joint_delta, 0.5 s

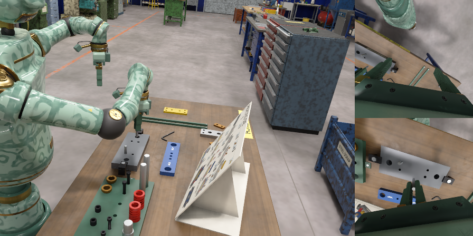R joints 74 -1 -67 78 116 -138 112, 461 44 117, -2 -2 -100, -19 98 -1, 9. L joints 116 69 -93 137 146 -118 108, 320 269 239, 0 0 -100, 0 100 0, 110. Torso joints 363. Base. Camera 327 -1038 663, 24 88 -42, 97 -22 9

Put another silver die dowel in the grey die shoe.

R460408518366353576390491 L499502500500500501498500
